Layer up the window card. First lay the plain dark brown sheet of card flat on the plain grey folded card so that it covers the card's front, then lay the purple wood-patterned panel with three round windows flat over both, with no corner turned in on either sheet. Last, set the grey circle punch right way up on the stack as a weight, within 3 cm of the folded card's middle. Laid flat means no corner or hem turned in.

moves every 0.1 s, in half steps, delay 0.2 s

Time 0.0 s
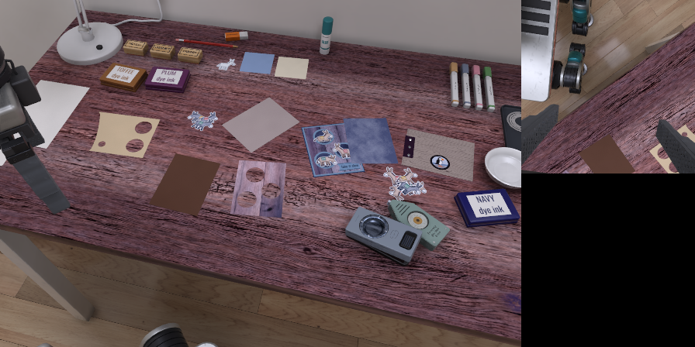C553 R422617343500600500447500585128e439500270

hold
R509506508
R523514518500498500500
R545528537500490500500
R568544555500480500494
R584554569500466500500
R596562576500454500493
R600564580500444500500
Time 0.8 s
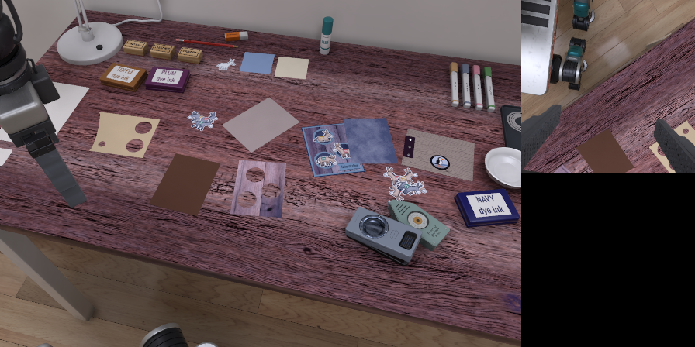C553 R427621347500600500444500583122e439502274

R602564581500438500500
R602566581500438500500
R600568580502438501500
R590578574502444501500
R579590565503450499500
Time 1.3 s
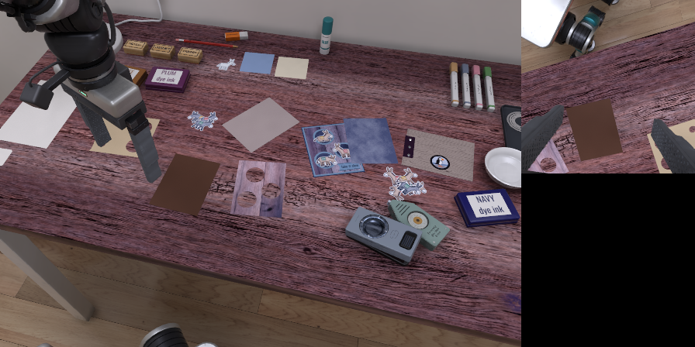C553 R446633363500600499419500558115e447511292

R556592546503462499500
R534582528503476499500
R516558513
hold
hold
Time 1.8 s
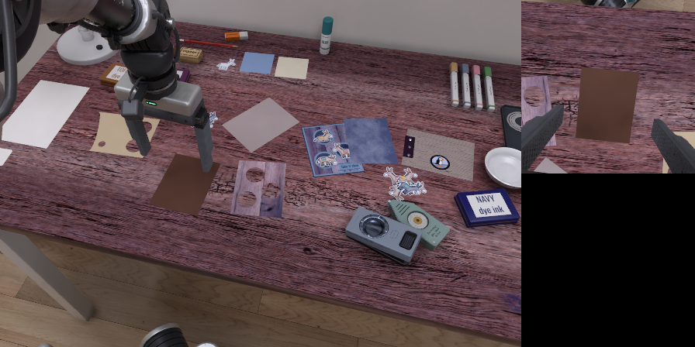C553 R461649374500600500405500530115e457524305

R500504500500500500500
hold
hold
R500504500
R500524500
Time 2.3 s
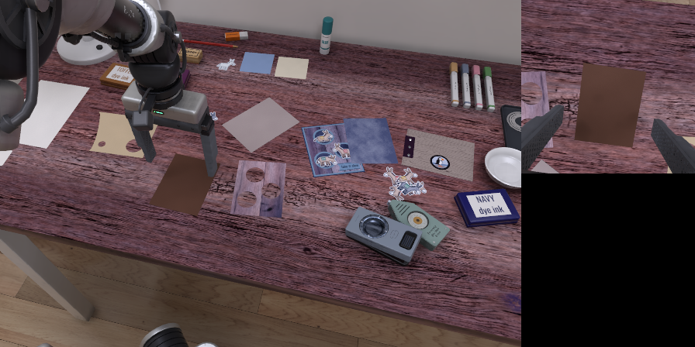C553 R461653375500600500404500528115e458526307

R498550499
R498572499
R497582501
R498572499
R500556500
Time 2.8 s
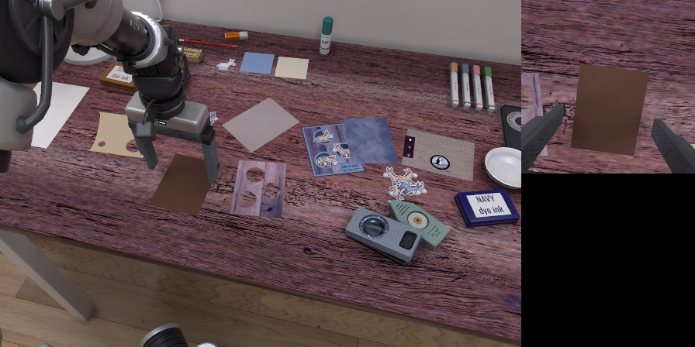C553 R461660375500600500404500528115e458529310

R500532500
hold
hold
hold
R500508500
R500504500500500500472
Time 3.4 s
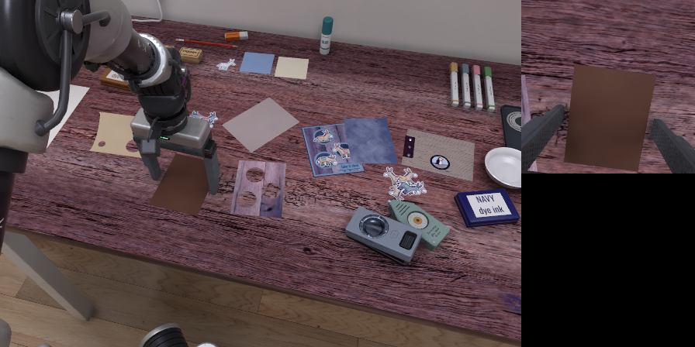C553 R461668375500600500404500528115e458534314

hold
hold
hold
hold
hold
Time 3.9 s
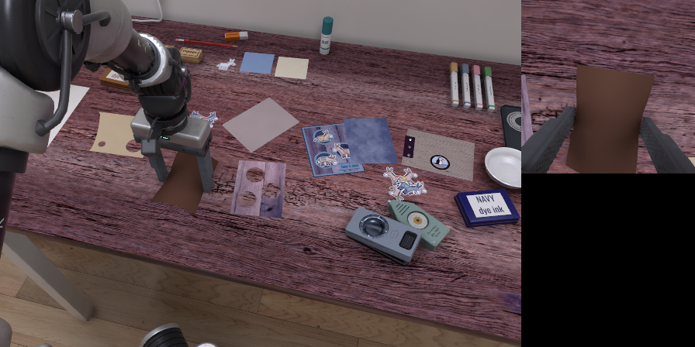C553 R461668375500600500404500528087e458534314

R500480500
R501454503500504500500
R513418514502512501500
R528398532504522500500
R554412561506532501500
R579438584506540501500
R596468605509546499500
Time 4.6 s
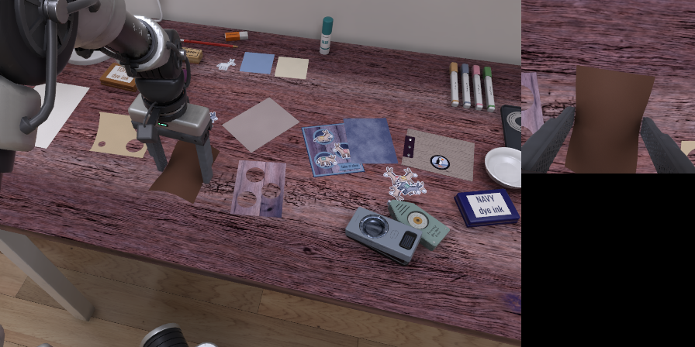C553 R462658377500600501405500533087e458529310

R604486612509550499500
R607496616511550500500
R608500614511548500500
R605506611509542499500
R596512605509536499500
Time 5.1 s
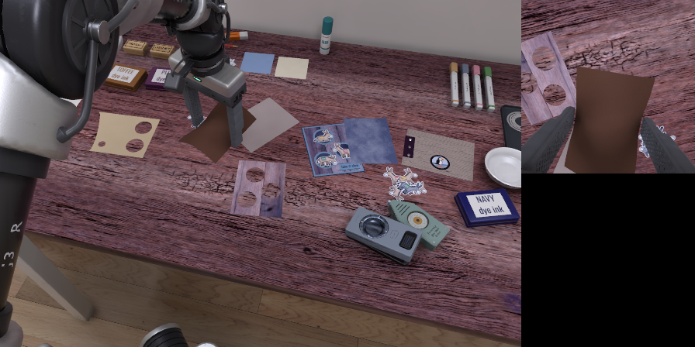C553 R480650396501600506419497559087e463538315

R579524584507526499500
R555534559
R529532534
R514520517
R508510508503502499500
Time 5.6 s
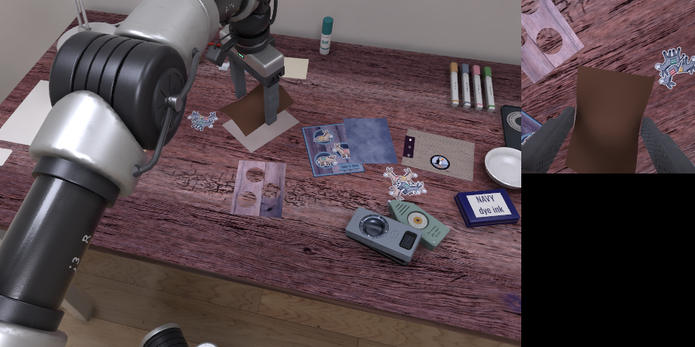C553 R497653414503600509435495576087e470563325

R503502503
hold
hold
R498516499
R498532499
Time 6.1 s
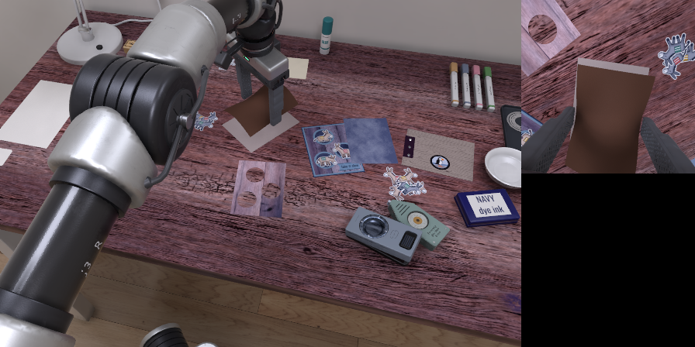C553 R499656416503599511436494577087e470568326

R496544498
R497540501498500499525
R497526501
R500516500
R500506500
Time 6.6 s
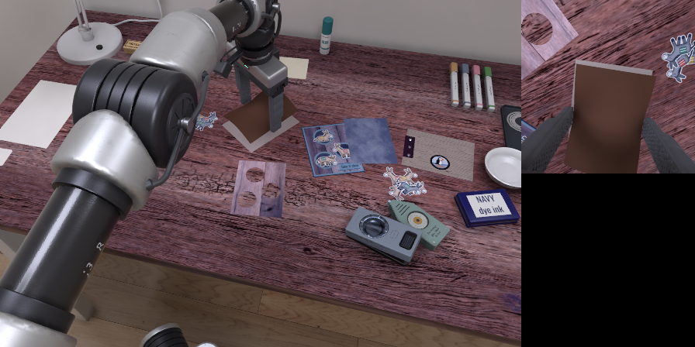C553 R499661416503599511436494577102e470571326

hold
hold
hold
R501480498500498500500
R500460489499494502500
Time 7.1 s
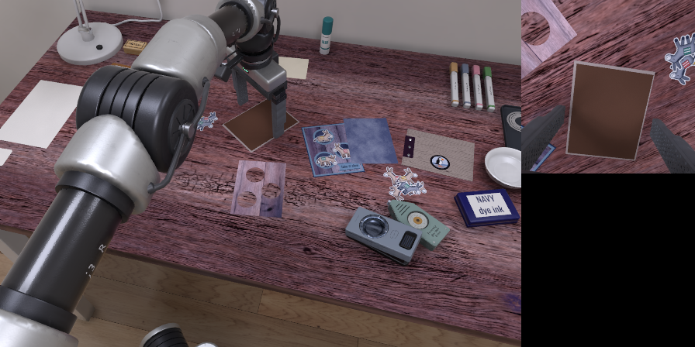C553 R498663416504599510436495577112e470573327

R500442459497478501500
R500438424496462500500
R498454394492444499500
R496472378489432500500
R496490372487426499500
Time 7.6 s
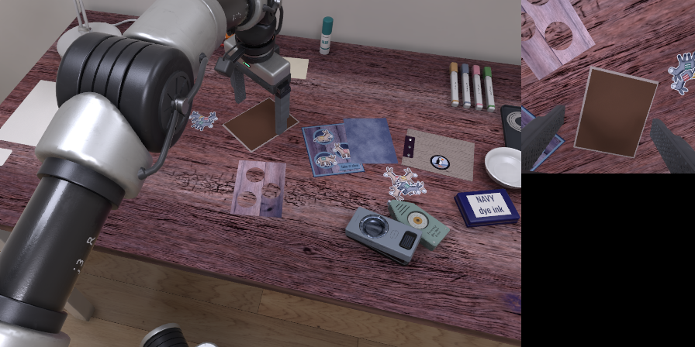C553 R499655409502600509427495568112e471561324

R498498368487424499500
R499502367489428500500
R498508368489436500500
R497518392491454501500
R497524420494470499500
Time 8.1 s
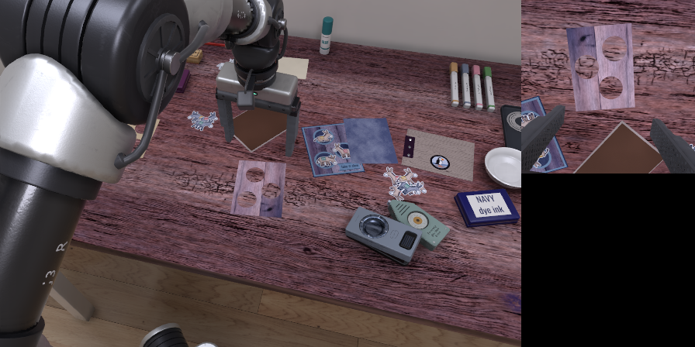C553 R498653385500600503404500527112e474538312

R497522455
hold
hold
hold
hold
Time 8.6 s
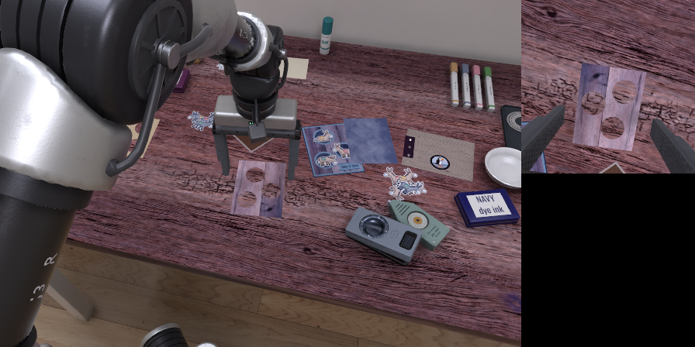C553 R498656372500600500400500510112e477532306

R500520500
R500538500
R500554500
R500558500
R500550500
R498540499
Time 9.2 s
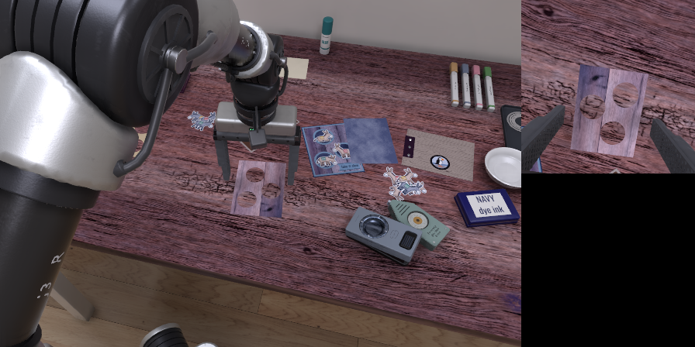C553 R498661372500600500400500510112e477534307

R500524500
hold
hold
R500504500500500500472
hold
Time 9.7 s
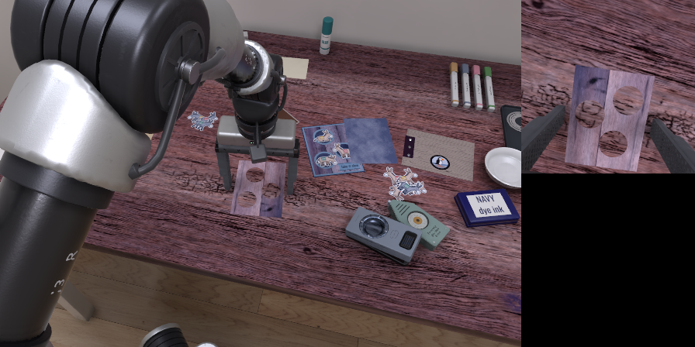C553 R498668372500600500400500510112e478538310

hold
hold
hold
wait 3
R500480500500502500500
R500454504500508500500
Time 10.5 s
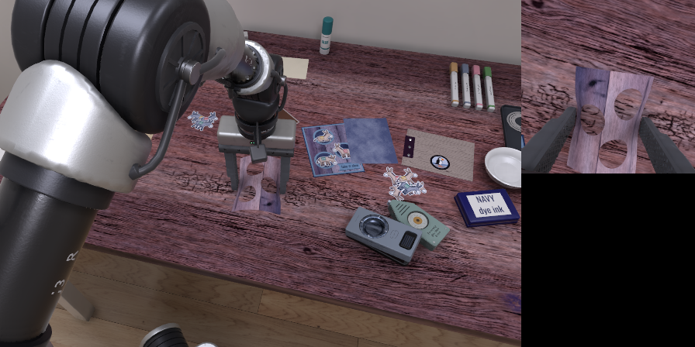C553 R498668372500600500400500510084e478538310

R499418522502522501500
R500398546506538501500
R501410583508554501500
R502438616511568500500
R503468641511576500500
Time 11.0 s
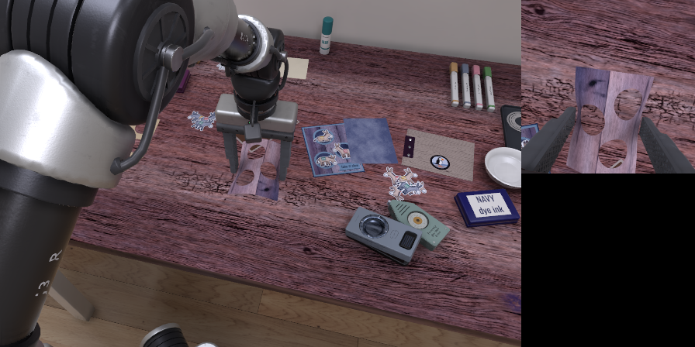C553 R498656376500600502402500522084e476534307

R501488653511578500500
R501500649510570502500
R503510641508560501500
R501522614508544501500
R501534583507528499500
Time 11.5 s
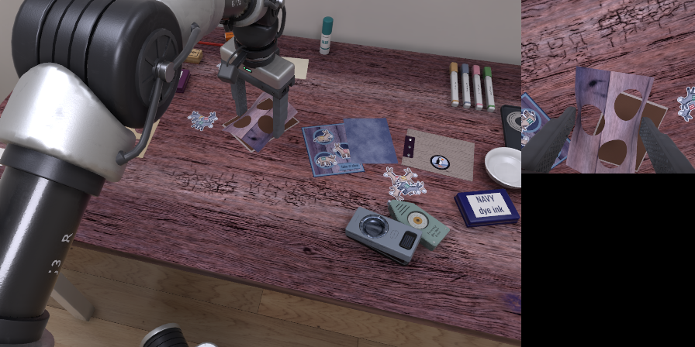C553 R499651402502600507424496565084e471546318

R500534550505516498500
hold
hold
hold
hold
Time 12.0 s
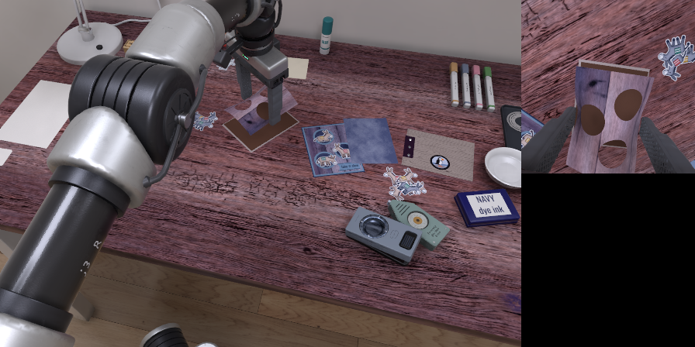C553 R499656416503599510436495577084e470569326

R499500502
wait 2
R500504500
R500518500
R498532499
R498542499
R498540499499500502525
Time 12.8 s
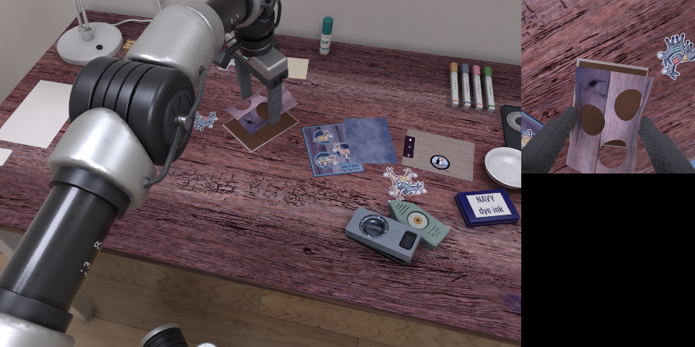C553 R499657416504599510436494577084e470570326

R499528497
hold
R500504500
hold
hold
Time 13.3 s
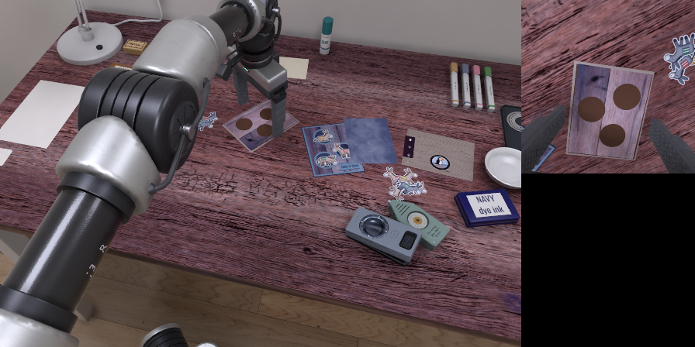C553 R498663416503599510436494577109e470573327

hold
R501480498
R504458495501504498500
R518430479499514497500
R534416456499524497491
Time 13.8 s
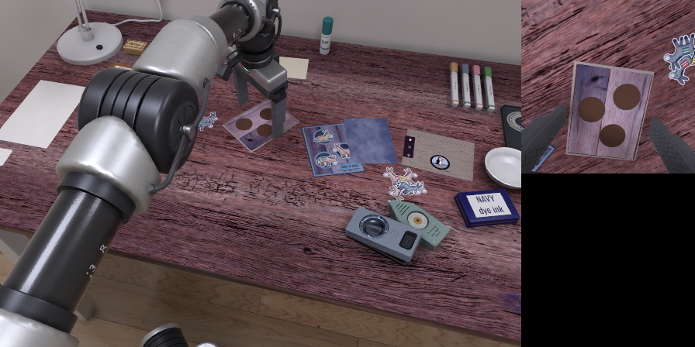C553 R498662416503599510436494577109e470573327

R555430428498538499500
R572452405498548499487
R583478388496558498500
R587492383496564498493
R589498379495570496500
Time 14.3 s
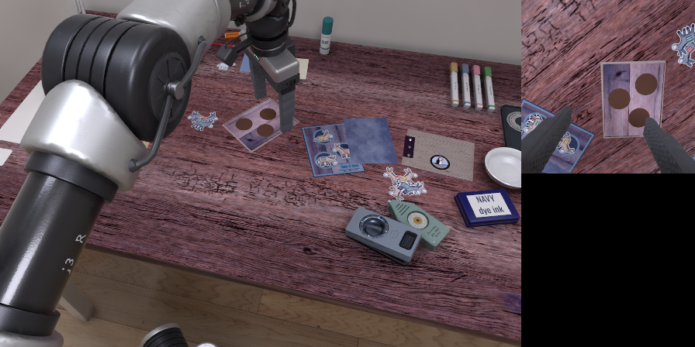C553 R507650405506599508454495588094e471555322

R589500379495574496493
R586500380495576496500
R588500381495578496496
R589500379495576496500
R589498379494574498500
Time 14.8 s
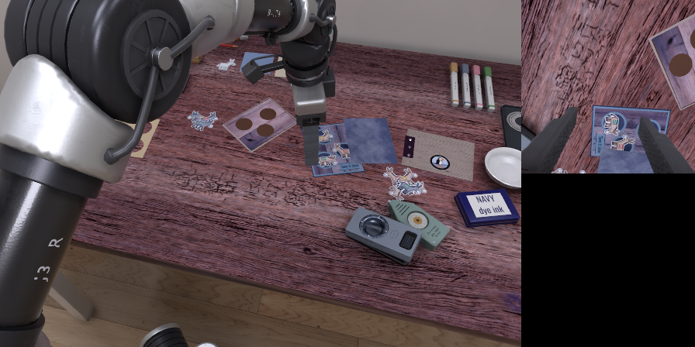C553 R524649382511599502500498600076e474541314

R587498379496568498500
R586500380496562498500
R586500382497552497500
R580500391497542497500
R568500407497530497500
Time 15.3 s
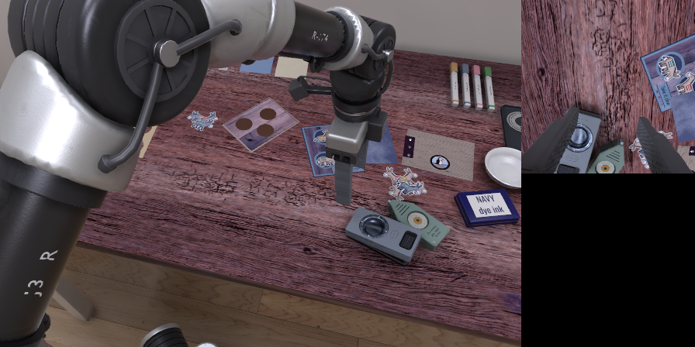C553 R541649359511599495545500589076e478536309

R552500429498518499500
R532500457
R517500477500504500500
hold
hold
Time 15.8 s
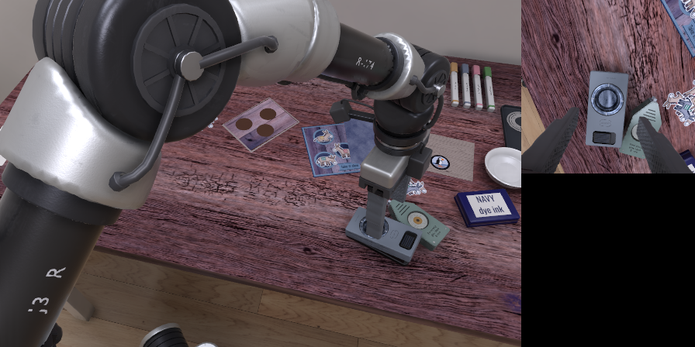C553 R553649343511599492560500580076e483535304

hold
hold
R498516499500496500500
R499534497500492500500
R497556497500490500500
R499564497500488500500
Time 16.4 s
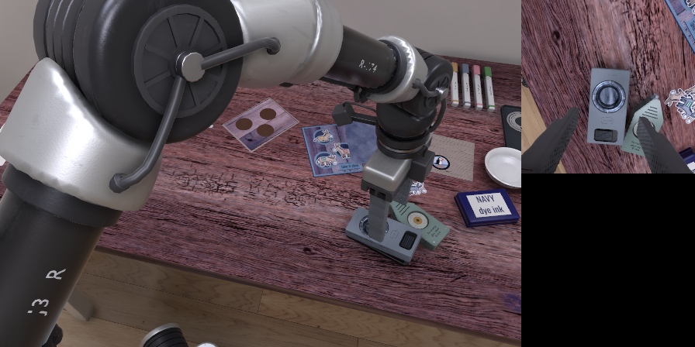C553 R553650343511599492559500580076e484534304

R498560499
R500548500
R500530500
R500516500
hold
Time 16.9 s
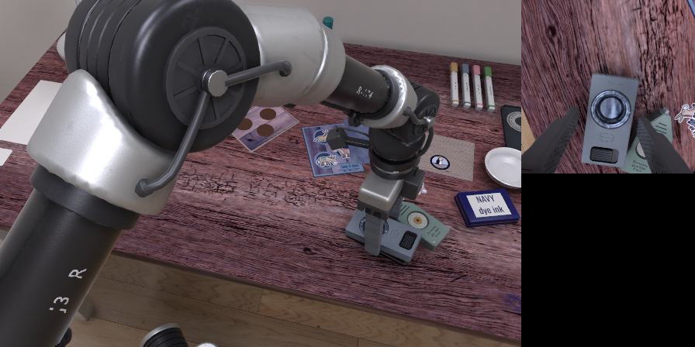C553 R553661342512599492555500584076e486539306

R500502500500500500460
R500500500500500500460
R500500500500500500460
R500500500500500500460
R500500500500500500490
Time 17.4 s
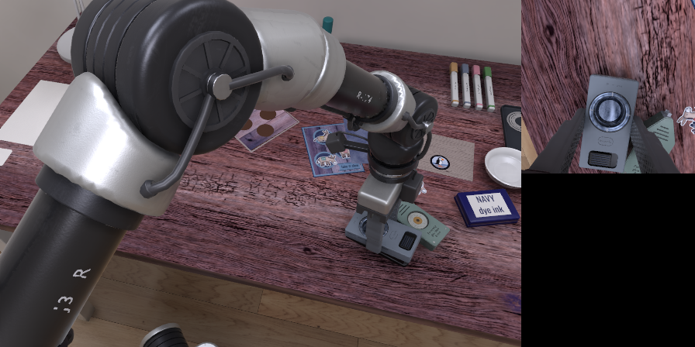C553 R553662342512599492555500584058e486540306

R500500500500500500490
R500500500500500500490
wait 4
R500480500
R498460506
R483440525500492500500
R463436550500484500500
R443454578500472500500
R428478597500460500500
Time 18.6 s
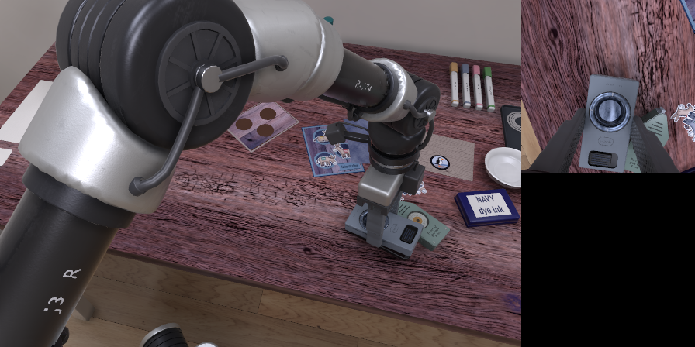C553 R552656344512599493553500585058e485538305

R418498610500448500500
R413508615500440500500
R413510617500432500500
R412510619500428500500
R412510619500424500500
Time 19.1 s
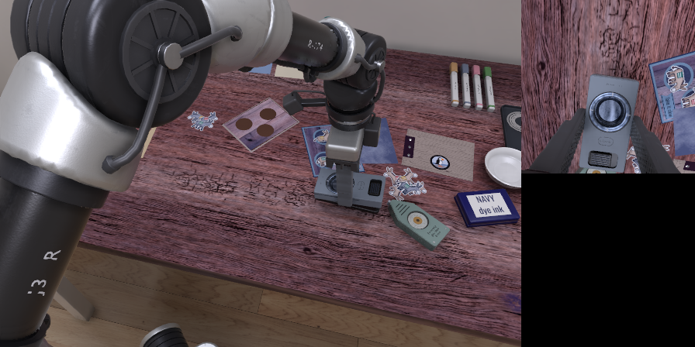C553 R537653363514599496526500597058e478537309

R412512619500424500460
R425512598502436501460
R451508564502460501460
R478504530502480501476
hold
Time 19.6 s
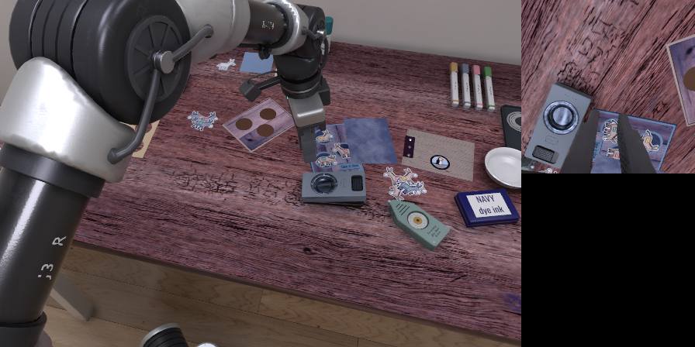C553 R521655385514599502478501598013e473543315

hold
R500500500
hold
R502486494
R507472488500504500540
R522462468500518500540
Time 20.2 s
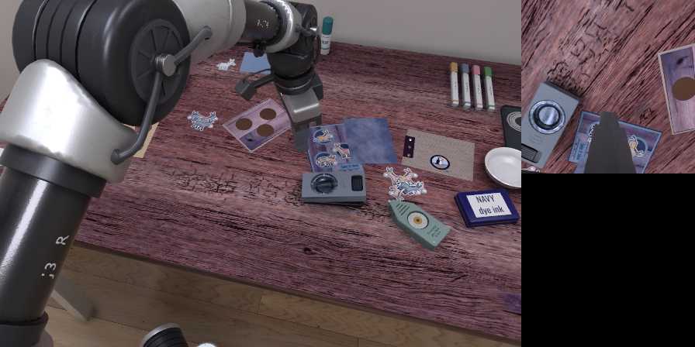C553 R519655387513599504473500596000e473544316

R538462442500536500540
R551474422500552500540
R556486411500558500528
R552494420500548500500
R543498436500532500500
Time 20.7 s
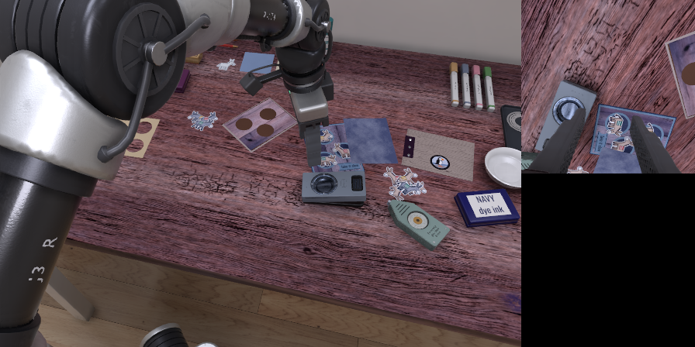C553 R524650380514599502487500599069e473538312

R527500457
hold
hold
hold
hold
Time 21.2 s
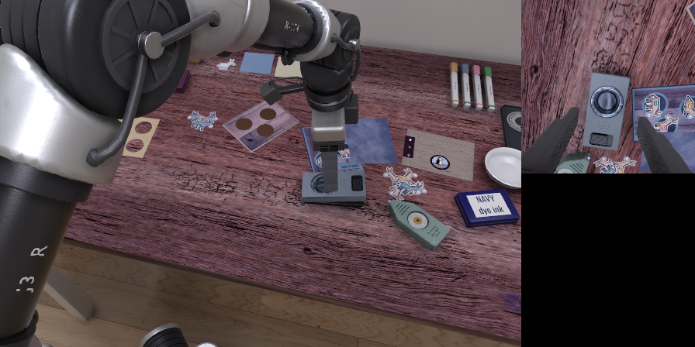C553 R532649368514599499509499600076e475534309

hold
R505516498
R508534497
R510554498
R507564499
R503560499
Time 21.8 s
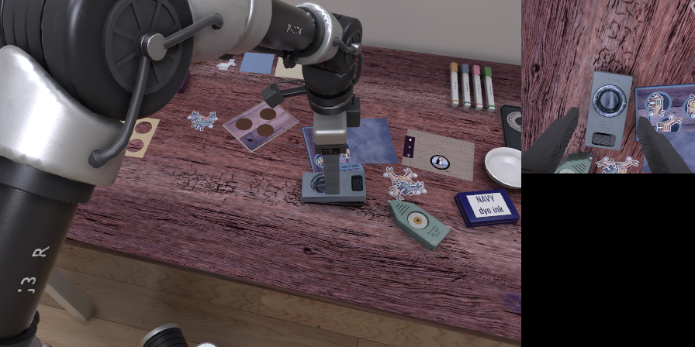C553 R532651368514599499509500600076e476535309

R502550501
R500530500
hold
hold
R500502500500502500460
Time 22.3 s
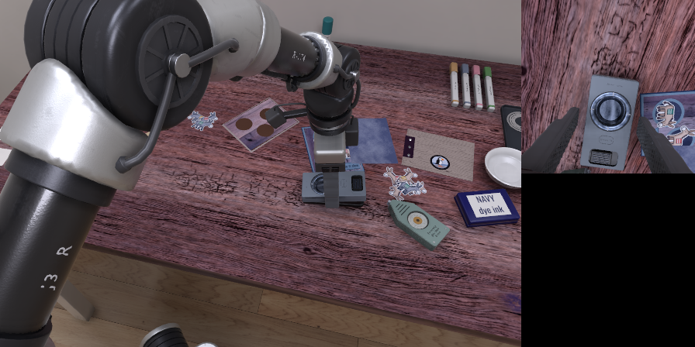C553 R533661368514599499509500600076e478541312

R500502500500500500460
R500500500500500500460
R500500500500500500490
R500500500498500499490
R500500500498500499490
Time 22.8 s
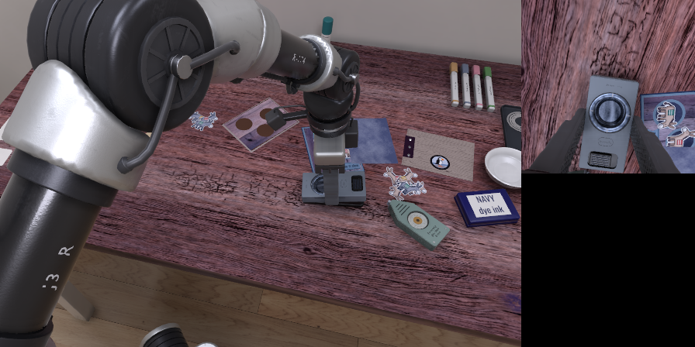C553 R533662368514599499509500600058e478541312

hold
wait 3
R500480500
R496458505
R482440527501492498500
R462440553500482500500
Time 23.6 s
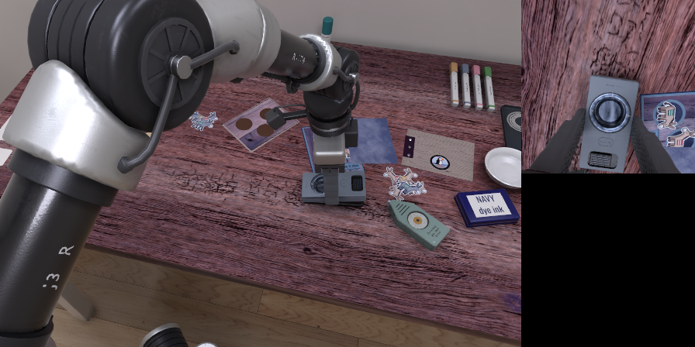C553 R533662368514599498509500600058e478541312

R438460582500464500500
R423484604500450500500
R413504615500438500500
R411514621502430501500
R408516622502428501500
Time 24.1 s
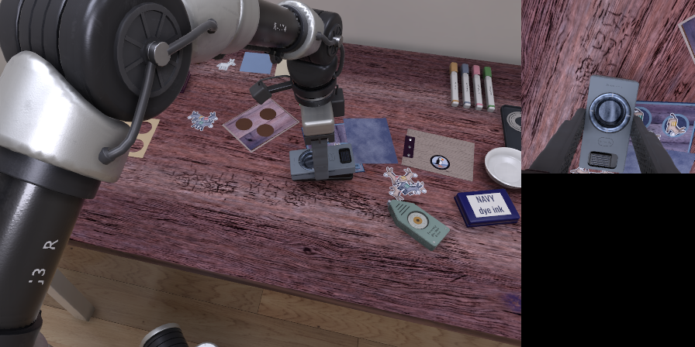C553 R526653378514599500494500600058e473540313

R408516622502430501500
R409516620502436501500
R414516613500446500500
R428514595502464501500
R445512572503478499500
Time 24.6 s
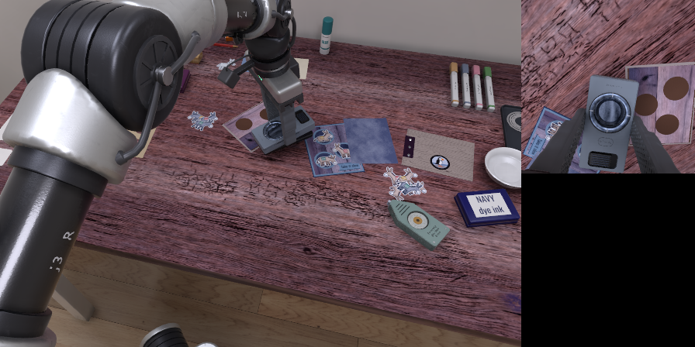C553 R508656401512599507450500587058e470552321

R466506544
R483502523
hold
hold
hold
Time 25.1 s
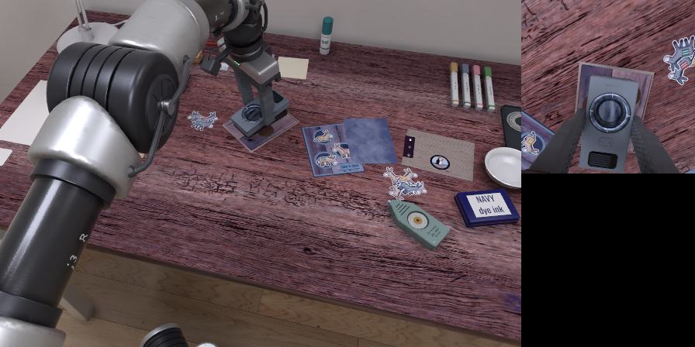C553 R498658415511599509436500577058e466565326

hold
R500506500
R500514500
R500520500
R500518500
R500512500
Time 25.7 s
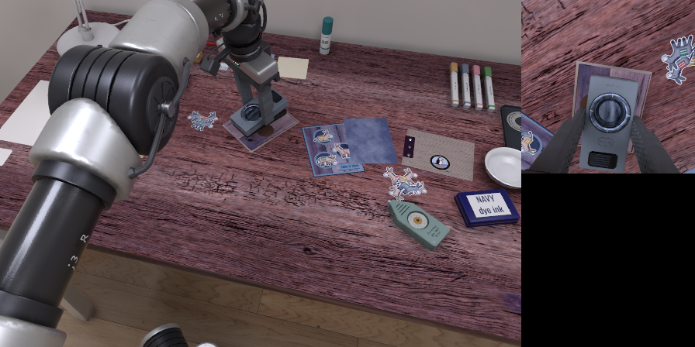C553 R497659415511599510436500577058e466566327

hold
hold
hold
R500502500500500500531
hold
